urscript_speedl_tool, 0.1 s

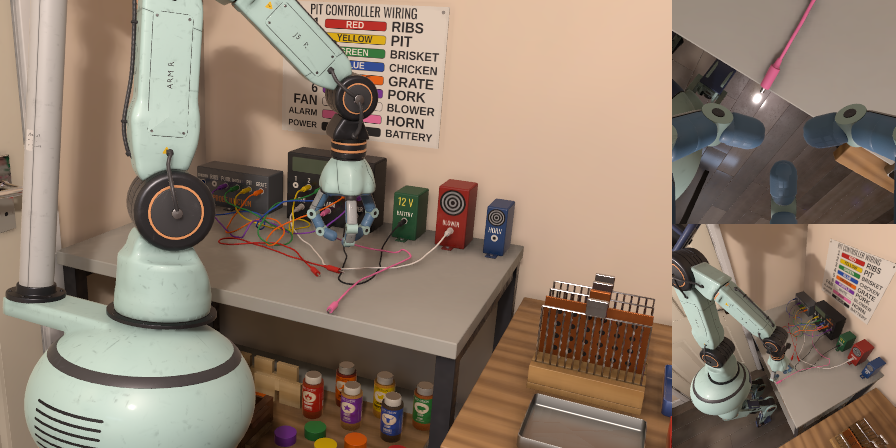R 30 400 1171, 0 100 0, 93 0 -36, 27, tips 0 -22 133, 19 11 133, -18 10 133. Base. Camera 529, 1 30 95, 100 -4 0

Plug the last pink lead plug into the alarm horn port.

speedl(in_tool([0.000, 0.000, 0.000, 0.00, 0.00, 0.00]), a=5)
rq_move(205)
set_thumb([0.000, 0.000, 0.000])
set_index([0.000, 0.000, 0.000])
set_middle([0.000, 0.000, 0.000])
set_base([0.001, 0.031, 0.00])
